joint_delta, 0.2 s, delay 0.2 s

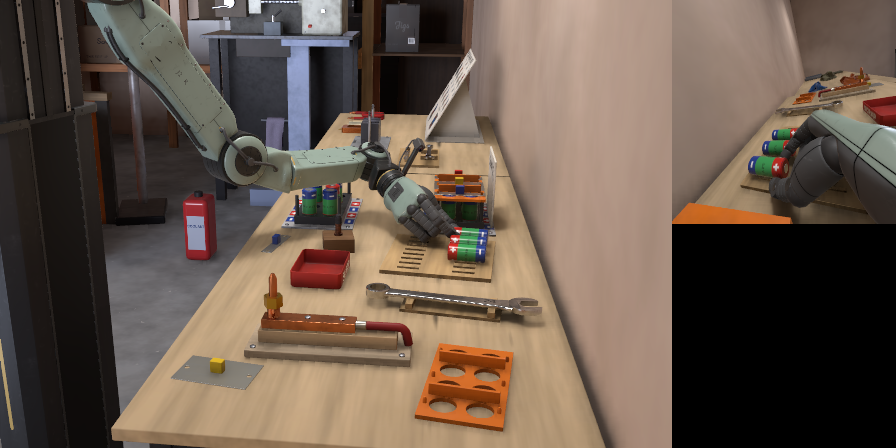R joints -60 28 59 -67 -95 154, 581 379 29, 80 4 -59, 16 -97 16, 19, tips 19 30 148, 20 83 150, 8 53 90, -13 48 80. Torso joints 664. Base. Camera 916 -1054 513, -36 88 -31, 92 38 0

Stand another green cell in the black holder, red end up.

R501499503500500497499t500498500i500495500m500500500r500501499 B500500500
